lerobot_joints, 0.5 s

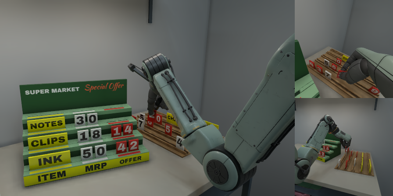R joints -19 17 115 -35 -100 70, 651 75 116, 36 15 -92, 48 -87 5, 0, tips 19 47 148, 23 67 151, 8 52 78, -14 50 70. Torso joints 633. Base. Camera -169 424 416, 90 -35 -27, -36 -93 3
{"j1.pos": -18.5, "j2.pos": 17.3, "j3.pos": 115.3, "j4.pos": -35.1, "j5.pos": -99.5, "j6.pos": 70.4, "grip.pos": 0, "thumb_x.pos": 19.5, "thumb_y.pos": 47.4, "thumb_z.pos": 148.1, "index_x.pos": 22.7, "index_y.pos": 66.5, "index_z.pos": 150.6, "middle_x.pos": 8.3, "middle_y.pos": 52.3, "middle_z.pos": 77.8, "ring_x.pos": -13.9, "ring_y.pos": 49.6, "ring_z.pos": 69.6, "t1.pos": 633.0, "forward.pos": 0.0, "left.pos": 0.0, "turn_left.pos": 0.0}

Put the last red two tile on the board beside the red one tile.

{"j1.pos": -20.0, "j2.pos": 17.1, "j3.pos": 125.2, "j4.pos": -24.4, "j5.pos": -100.7, "j6.pos": 54.0, "grip.pos": 1, "thumb_x.pos": 21.8, "thumb_y.pos": 61.5, "thumb_z.pos": 143.4, "index_x.pos": 24.8, "index_y.pos": 51.0, "index_z.pos": 144.4, "middle_x.pos": 8.3, "middle_y.pos": 53.9, "middle_z.pos": 76.1, "ring_x.pos": -13.9, "ring_y.pos": 51.2, "ring_z.pos": 67.9, "t1.pos": 633.0, "forward.pos": -0.1, "left.pos": 0.0, "turn_left.pos": 0.0}
